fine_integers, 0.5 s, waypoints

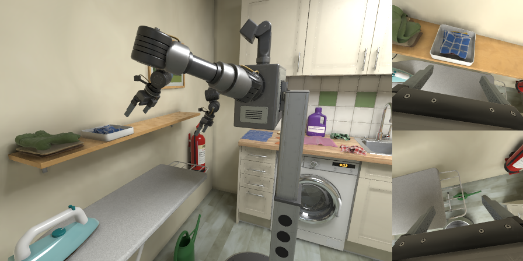R 472 -179 1110, 47 4 -88, 4 -100 -3, 110. L 541 350 1317, 70 1 -72, 1 -100 0, 110. Base. Camera -136 1072 1451, 44 -87 -23, -89 -45 -1
47216,-17926,111008,-30120,-421,-7478,10997,54144,34975,131719,-29057,-96,-11757,10995,0,0,0

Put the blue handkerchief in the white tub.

done
